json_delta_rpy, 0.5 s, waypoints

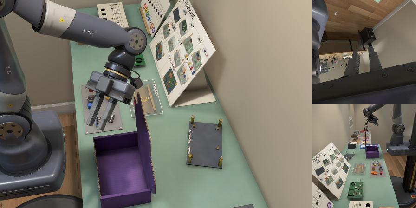R 286 -108 361, -49 -61 -62, 75 -66 5, 22. Base. Camera 290 -728 1054, 16 68 -71, 98 -21 3

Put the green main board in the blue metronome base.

{"arm": {"position": {"x": 56.0, "y": 197.0, "z": -27.0}, "rotation": {"roll": 10.5, "pitch": -15.5, "yaw": -10.6}}, "base": {"forward": -0.1, "left": 0.0, "turn_left": 0.0}}
